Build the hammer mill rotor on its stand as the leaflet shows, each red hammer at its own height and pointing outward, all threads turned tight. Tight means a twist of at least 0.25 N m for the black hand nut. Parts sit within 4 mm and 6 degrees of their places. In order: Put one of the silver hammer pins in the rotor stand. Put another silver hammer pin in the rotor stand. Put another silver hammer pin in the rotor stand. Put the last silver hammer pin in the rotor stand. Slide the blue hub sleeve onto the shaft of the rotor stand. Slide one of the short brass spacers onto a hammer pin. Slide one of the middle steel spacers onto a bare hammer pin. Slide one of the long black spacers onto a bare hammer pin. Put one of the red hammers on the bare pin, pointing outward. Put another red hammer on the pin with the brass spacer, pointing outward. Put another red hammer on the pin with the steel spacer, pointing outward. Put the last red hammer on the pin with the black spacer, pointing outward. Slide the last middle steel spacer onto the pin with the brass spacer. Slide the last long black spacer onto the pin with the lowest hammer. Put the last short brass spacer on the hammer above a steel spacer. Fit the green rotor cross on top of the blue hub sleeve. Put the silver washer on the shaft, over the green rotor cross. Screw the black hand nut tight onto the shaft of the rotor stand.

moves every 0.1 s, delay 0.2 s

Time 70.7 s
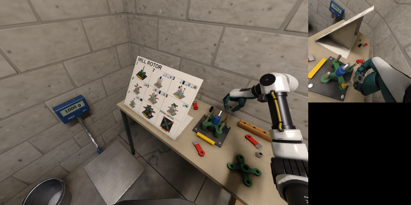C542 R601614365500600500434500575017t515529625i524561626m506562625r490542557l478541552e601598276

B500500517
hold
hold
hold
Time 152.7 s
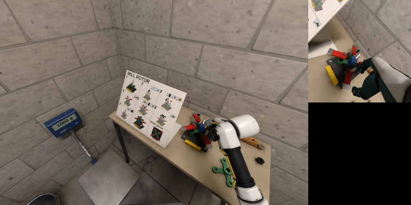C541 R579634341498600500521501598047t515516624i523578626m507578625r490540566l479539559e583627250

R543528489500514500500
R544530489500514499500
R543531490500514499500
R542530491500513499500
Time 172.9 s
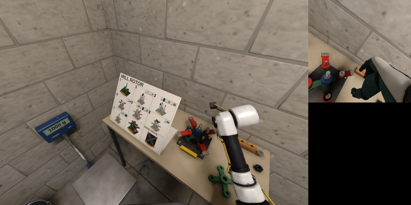C541 R588627349490599506558501581035t515513625i515581625m506544574r490540566l479539560e581625261

R532488510503497505500t500502500i500496500
R522491507503498504500t501506499i501492499m500500497r500500498l500500498
R511494504t500502500i500497500m500500499r500500501l500500499
Rt501500500i500503500m500500501r500500501l500500501
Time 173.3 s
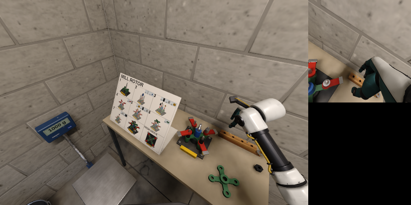C541 R602622354483598509554501584031t515515625i515578625m506544574r490540566l479539560e605608256

Rt500498500l500500501
hold
R499499500
hold
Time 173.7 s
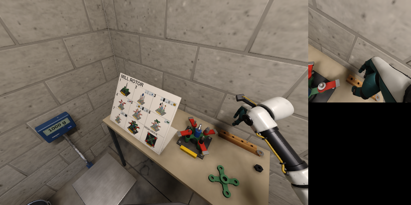C541 R606621355481598511553501585029t515516624i515577625m506543574r490540566l479539560e609604254

hold
R499499500
R499499500
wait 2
B501501504
B505503516
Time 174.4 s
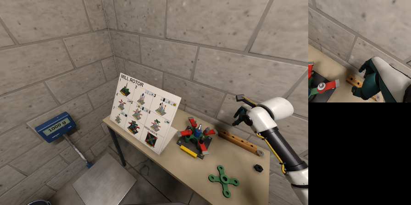C541 R606621356481598511553501585030t515516624i515578625m506544575r490540566l478539560e609604254

B509507533
B513511548
B516514560
B517515566
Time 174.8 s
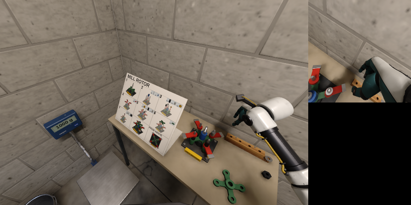C541 R605621356481598511553501585030t515516624i515578625m506544575r490540566l478539560e609604253

B517515566
B516514560
B513511550
B509508535
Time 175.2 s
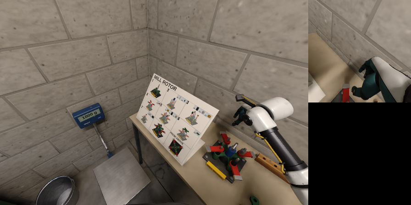C541 R606621355481598511553501585030t515516624i515578625m506544575r490540566l478539560e610604250

B505504519
hold
hold
hold
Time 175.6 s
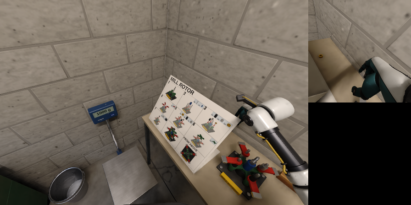C541 R606621355482598511553501585030t515516624i515578625m506544575r490540566l478539560e610603252

hold
hold
R502504508499492501500
R509511514499484502500
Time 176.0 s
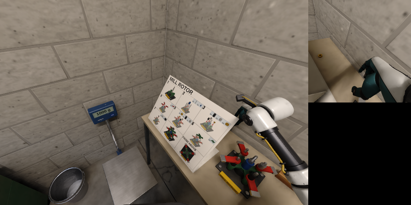C541 R606621356481598511553501585030t515516624i515578625m506544575r490540566l478539560e609604254

R516518515500477503500
R520523512500473504500
R524527504500471503500
R525529494501472501500
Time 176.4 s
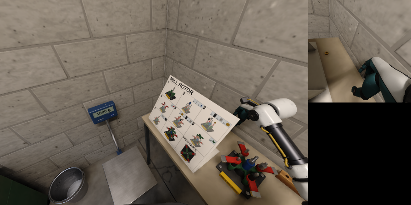C541 R610627360476597504531503595030t515516624i515578625m506544575r490540566l478539560e609602256

R526531482501476496500
R526534474500481493500
R523538472500490495500
R518542474501499500500
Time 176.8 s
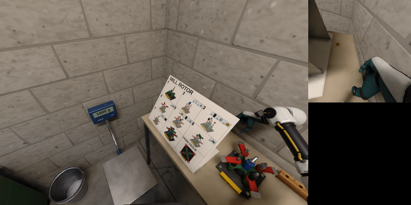C541 R621640356477597495496504600030t515516624i515578625m506544575r490540566l478539560e611599258

R511540481502511506500
R504533489502520511500
R501527495502526512500
R502520499503527511500
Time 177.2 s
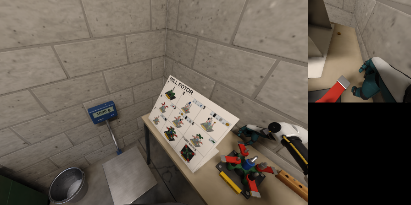C541 R627656348474597498500502600030t515516624i515578625m506544575r490540566l478539560e613598251

R502514501504526508500
R502509502504521506500
R500505502502513503500
hold
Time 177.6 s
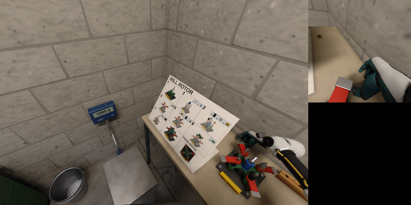C541 R628664348462592514535500594030t515516624i515578625m506544575r490540566l478539560e612602245

R498498500500501500500
hold
hold
B500499503
